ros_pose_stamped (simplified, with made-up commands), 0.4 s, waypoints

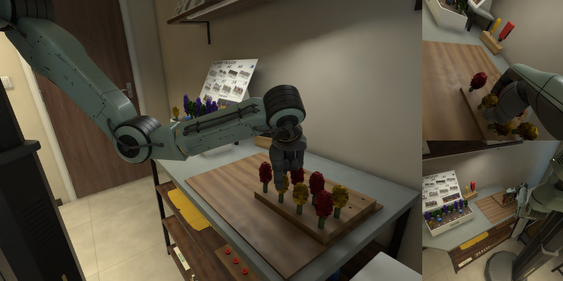R 206 -595 112, 0 0 -100, 98 -22 0, 24, tips 20 26 149, 20 85 150, 8 53 89, -13 48 79. Base. Camera -368 -574 446, 89 27 -35, 27 -96 -8
pose: {position: {x: 0.2056, y: -0.5955, z: 0.1122}, orientation: {x: -0.781, y: -0.625, z: -0.003, w: 0.000}}
gripper: {position: 0.0243}
thumb: {thumb_x: 0.0199, thumb_y: 0.0256, thumb_z: 0.1487}
index: {index_x: 0.0200, index_y: 0.0854, index_z: 0.1502}
middle: {middle_x: 0.0080, middle_y: 0.0526, middle_z: 0.0893}
ring: {ring_x: -0.0134, ring_y: 0.0484, ring_z: 0.0795}
base: {forward: 0.0000, left: 0.0000, turn_left: 0.000}

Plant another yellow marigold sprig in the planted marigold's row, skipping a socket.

pose: {position: {x: 0.2054, y: -0.5946, z: 0.1098}, orientation: {x: -0.781, y: -0.624, z: 0.001, w: 0.003}}
gripper: {position: 0.0073}
thumb: {thumb_x: 0.0201, thumb_y: 0.0336, thumb_z: 0.1474}
index: {index_x: 0.0204, index_y: 0.0766, index_z: 0.1489}
middle: {middle_x: 0.0080, middle_y: 0.0526, middle_z: 0.0868}
ring: {ring_x: -0.0135, ring_y: 0.0484, ring_z: 0.0770}
base: {forward: -0.0001, left: 0.0000, turn_left: 0.000}
